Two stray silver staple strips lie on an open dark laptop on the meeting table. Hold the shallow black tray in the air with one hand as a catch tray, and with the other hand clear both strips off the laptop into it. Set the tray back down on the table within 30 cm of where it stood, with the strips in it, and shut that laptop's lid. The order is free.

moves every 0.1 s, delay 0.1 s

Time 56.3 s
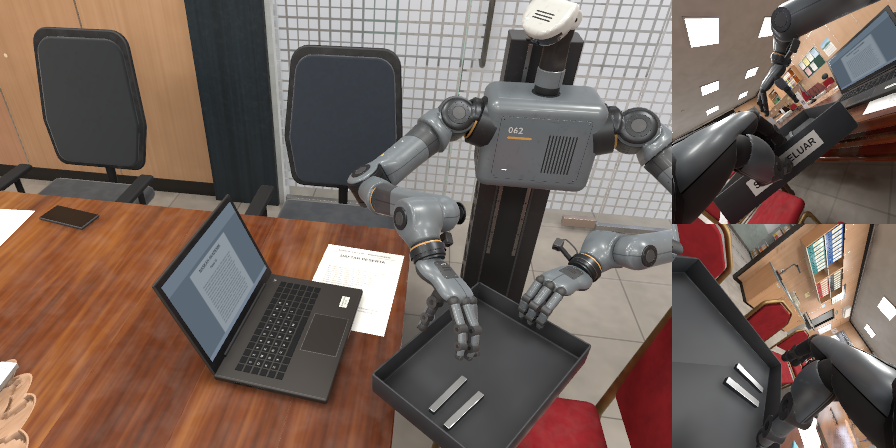C535 R545675409486590458556473422096t517489622i528600625m506606625r482605621e519669529 L597695439452581466565559548001t517457622i525438623m506442624r486441620e721674493

R498503512501496495500t500511500m500489500r501488500
R498501513501495494500t500511500i499493499m500488500r501489500
R498502515501495493500t500514500i499490500m500488500r501489500
R498502517501495492500t500508500i499487500m500488500r501488500
R498503518501494491500t500504500i499488500m500488500r501488500
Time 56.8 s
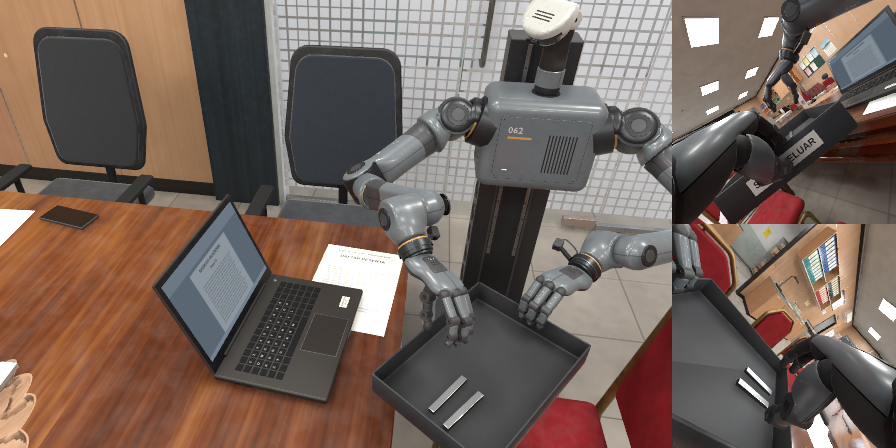C535 R544677415498591459559468426057t517512624i527586625m506587625r484586621e516670535 L597695439452581466565559548001t517457622i525438623m506442624r486441620e721674493

R497504518502494491500t500502500i500495500m500495500r500495500
R497504518502494492500i500497500m500495500r500496500
R497504517502494492500t500503500m500497500
R497503517502494492500t500501500m500499500
R497503516501494492500t500505499i500496499m500498499
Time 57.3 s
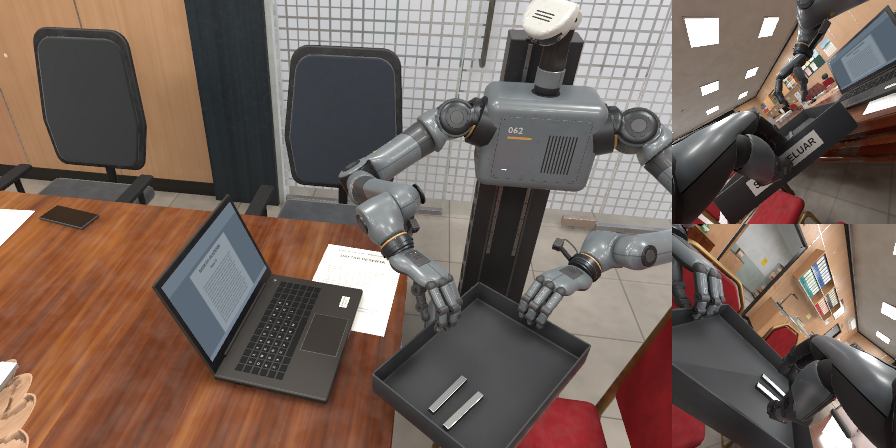C535 R544679425517591462561459432041t517518624i526575625m506576625r485575621e514673542 L597695439452581466565559548001t517457622i525438623m506442624r486441620e721674493

R498503514501495493500t500501500i500499500m500499500
R498503513501496494500t500504500i500498500m500498500
R498502511501496494500t500499500i500501500m500500501
R499502510501496495500i500501500
R499502508501497496500
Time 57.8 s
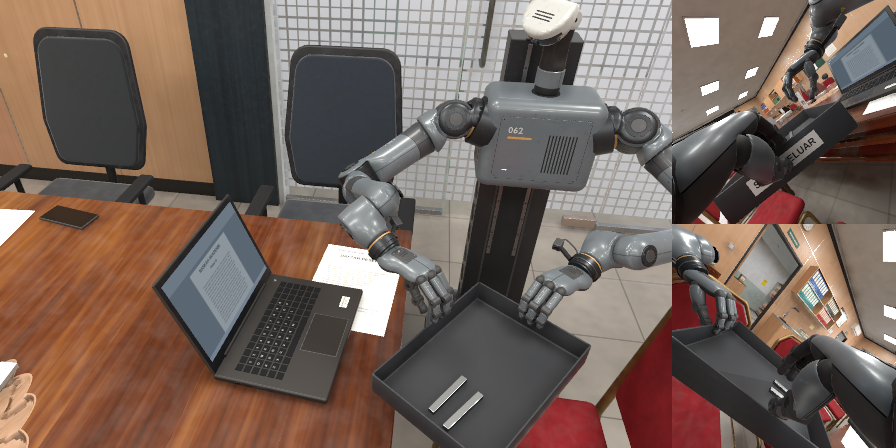C535 R543680433533588465561452437035t517521624i526572624m506574625r485575621e514676547 L597695439452581466565559548001t517457622i525438623m506442624r486441620e721674493

R499502506501498497500
R500500503
hold
hold
hold
